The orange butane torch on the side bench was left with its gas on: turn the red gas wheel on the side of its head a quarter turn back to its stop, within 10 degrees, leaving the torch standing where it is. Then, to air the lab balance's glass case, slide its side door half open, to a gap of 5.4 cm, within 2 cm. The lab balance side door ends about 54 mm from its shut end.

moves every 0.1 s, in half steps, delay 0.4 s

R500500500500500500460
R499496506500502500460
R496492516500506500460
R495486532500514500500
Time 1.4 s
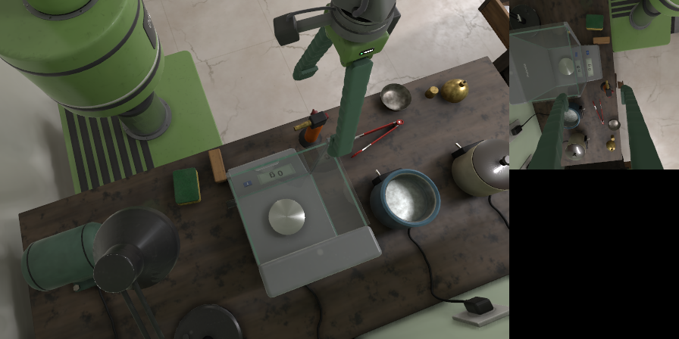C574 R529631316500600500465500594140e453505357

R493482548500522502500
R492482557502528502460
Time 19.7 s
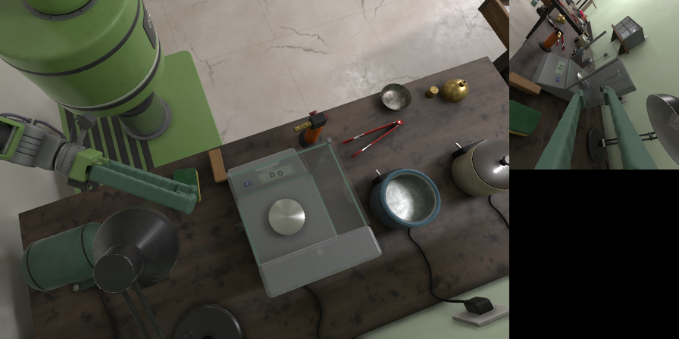C574 R465662281591532474517413453050e389540296

hold
hold
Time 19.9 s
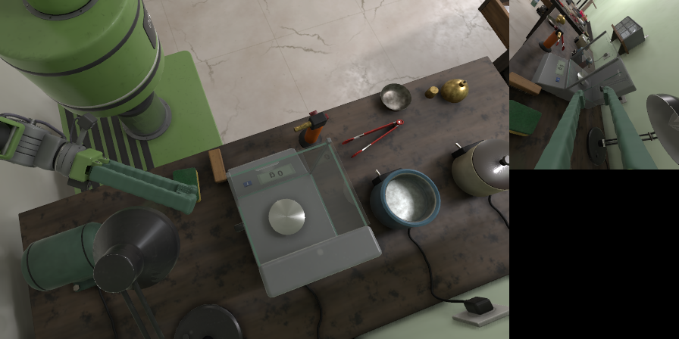C574 R465662281591532474517413453050e389540296

hold
hold
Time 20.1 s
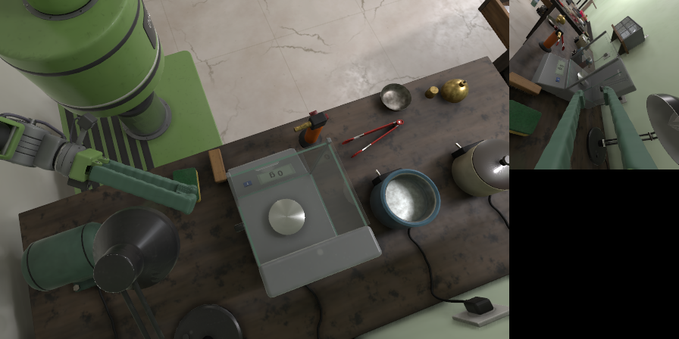C574 R465662281591532474517413453050e389540296

done
